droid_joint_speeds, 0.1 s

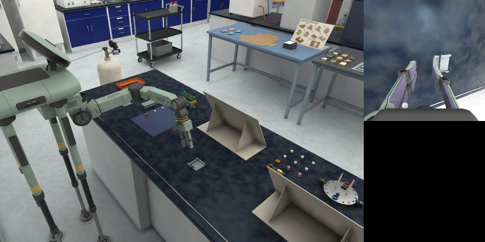R joints 8 99 83 80 81 79 94, 616 -517 79, -1 -33 -95, -3 -94 33, 38. Torso joints 608. Base. Camera -172 -1371 1027, 54 62 -56, 75 -66 0

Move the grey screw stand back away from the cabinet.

[-0.63, 0.02, -0.09, 0.49, -0.11, 0.14, 0.11, 0.43, 0.000, 0.000, 0.000, 0.00]
